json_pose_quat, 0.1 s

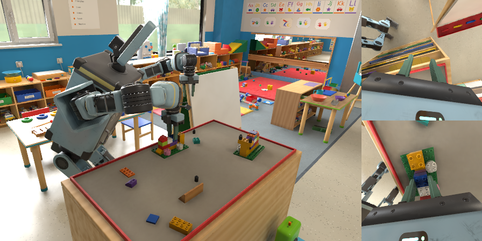R 420 -117 76, 1 0 -100, 79 -62 1, 30. L 450 292 165, 0 0 -100, 93 38 0, 42. Base. Camera 595 -1167 598, -12 92 -38, 99 14 2
{"right": {"position": [0.420, -0.117, 0.076], "rotation": [0.003, 0.899, 0.438, 0.004], "gripper": 0.030}, "left": {"position": [0.450, 0.292, 0.165], "rotation": [0.003, 0.558, 0.830, -0.001], "gripper": 0.042}, "base": [0.000, 0.000, 0.000]}

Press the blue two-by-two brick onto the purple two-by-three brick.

{"right": {"position": [0.420, -0.117, 0.063], "rotation": [0.003, 0.899, 0.438, 0.002], "gripper": 0.000}}
